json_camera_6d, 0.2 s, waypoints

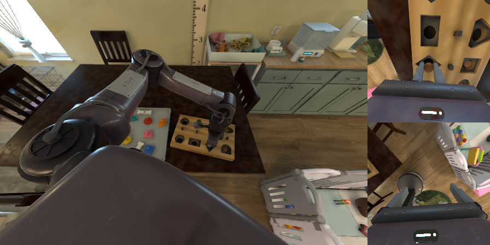R 550 207 304, 0 57 82, 82 47 -33, 110. L 141 107 657, 0 57 82, 29 -79 55, 23. Base. Head 35 55. Camera 670, 0 -57 -82
{"right": {"position": [0.550, 0.207, 0.304], "rotation": [0.569, -0.675, 0.470, 0.822, 0.466, -0.326], "gripper": 0.110}, "left": {"position": [0.141, 0.107, 0.657], "rotation": [-0.958, -0.236, 0.161, 0.286, -0.786, 0.548], "gripper": 0.023}, "base": [0.000, 0.000, 0.000], "head": [0.605, 0.960]}

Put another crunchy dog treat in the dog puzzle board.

{"right": {"position": [0.549, 0.206, 0.304], "rotation": [0.569, -0.676, 0.469, 0.822, 0.465, -0.327], "gripper": 0.110}, "left": {"position": [0.144, 0.117, 0.668], "rotation": [-0.958, -0.234, 0.164, 0.286, -0.787, 0.547], "gripper": 0.021}, "base": [0.000, 0.000, 0.000], "head": [0.588, 0.960]}
